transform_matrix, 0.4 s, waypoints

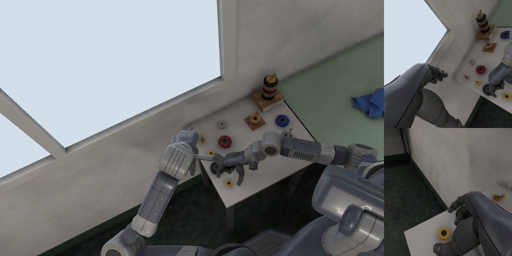R 410 46 54, -32 38 -87, 77 64 -1, 45, tips 15 5 125, 15 88 125, 7 43 74, -10 40 66, -22 39 59. L 443 148 339, 0 0 -100, -87 50 0, 96, tips 15 12 123, 21 -106 124, 4 -106 125, -13 -107 122, -28 -104 102. Base. Camera 36 242 1247, 47 -12 -87, -44 -89 -11
right matrix: -0.553 0.768 -0.324 0.410 0.667 0.641 0.379 0.046 0.499 -0.007 -0.866 0.054; gripper: 0.045; thumb: 0.015 0.005 0.125; index: 0.015 0.088 0.125; middle: 0.007 0.043 0.074; ring: -0.010 0.040 0.066; little: -0.022 0.039 0.059
left matrix: -0.498 -0.867 0.004 0.443 -0.867 0.498 0.001 0.148 -0.003 -0.003 -1.000 0.339; gripper: 0.096; thumb: 0.015 0.012 0.123; index: 0.021 -0.106 0.124; middle: 0.004 -0.106 0.125; ring: -0.013 -0.107 0.122; little: -0.028 -0.104 0.102
base: 0.000 0.000 0.000

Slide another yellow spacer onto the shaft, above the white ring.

right matrix: -0.552 0.769 -0.322 0.410 0.668 0.639 0.380 0.045 0.498 -0.005 -0.867 0.050; gripper: 0.042; thumb: 0.015 0.008 0.125; index: 0.015 0.083 0.125
left matrix: -0.498 -0.867 0.004 0.442 -0.867 0.498 0.001 0.148 -0.003 -0.003 -1.000 0.339
